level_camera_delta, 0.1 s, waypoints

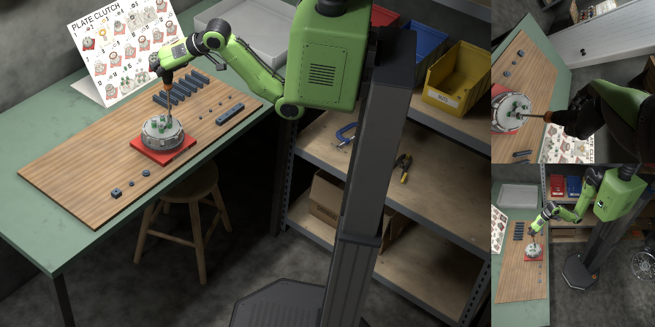R -181 1156 1603, -27 78 57, -91 -1 -42, 26, tips 15 26 124, 23 67 125, 6 67 125, -10 41 57. Base. Camera 2317, 3 69 73, 100 -4 0

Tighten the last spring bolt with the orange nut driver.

R500498500498501499485t503534487i498483494m499483493r500501499 B500500500
